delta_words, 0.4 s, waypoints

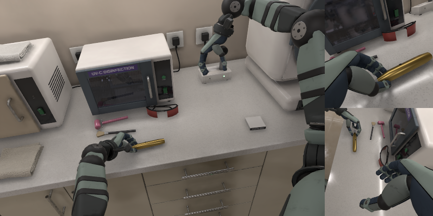R 134 405 676, 16 86 -48, -86 37 37, 58, tips 13 4 105, 18 74 105, 3 75 105, -10 75 102. L -169 624 551, 51 83 23, 22 13 -97, 12, tips 13 -26 104, 20 -53 105, 5 -50 105, -9 -35 47. Camera 642, -7 63 77, 99 10 0

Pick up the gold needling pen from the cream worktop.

R right 1 tipaway 0 close 1t500500500i500500500m500500500r500500500 L up 1 close 12t501491497i499505498m500504498r500500501
